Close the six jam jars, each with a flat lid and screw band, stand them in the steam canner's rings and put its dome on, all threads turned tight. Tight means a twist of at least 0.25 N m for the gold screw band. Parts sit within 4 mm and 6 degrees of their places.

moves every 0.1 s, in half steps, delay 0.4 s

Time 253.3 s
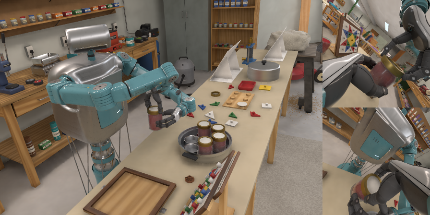C526 R479635521500600500441500581065t516506624i524586625m507587626e434597480 L481651522403508479479500598063t515492624i524414625m507414625e491647619

R501498503502610501500 L499498502500488500500
R501498503503606499500e436444469 L497498501498488499500
R499498502503598499500 L497498501498490499500
R499498502503592499500e469428505 L497498503499490502500
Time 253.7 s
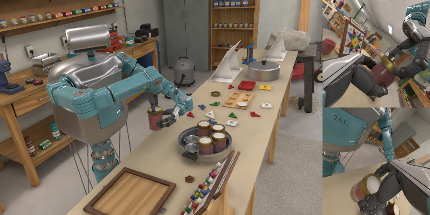C526 R479635521500600500522500598065t515506624i524586625m507587626e416595462 L481651522405509470470500595063t515492624i524414626m506414625e491648625

R501498503503588499500 L499500502499490502500
R501498503502586501500 L499500502500490500500
R502500501502590501500e525486521 L497500501500490500500
R502500501502600501500 L499500502500490500500
